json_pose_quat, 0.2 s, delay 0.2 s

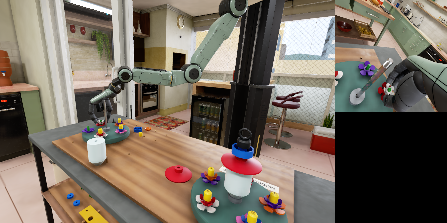R 769 -44 74, 1 0 -100, 95 -32 1, 29, tips 20 32 148, 31 80 150, 8 80 150, -14 52 67. Base. Camera 725 826 345, -33 -91 -26, -94 33 3
{"arm": {"position": [0.769, -0.044, 0.074], "rotation": [0.003, 0.813, 0.583, 0.002], "gripper": 0.029, "thumb": [0.020, 0.032, 0.148], "index": [0.031, 0.080, 0.150], "middle": [0.008, 0.080, 0.150], "ring": [-0.014, 0.052, 0.067]}, "base": [0.000, 0.000, 0.000]}

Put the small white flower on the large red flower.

{"arm": {"position": [0.769, -0.044, 0.073], "gripper": 0.027, "index": [0.031, 0.081, 0.150], "middle": [0.009, 0.080, 0.150]}}
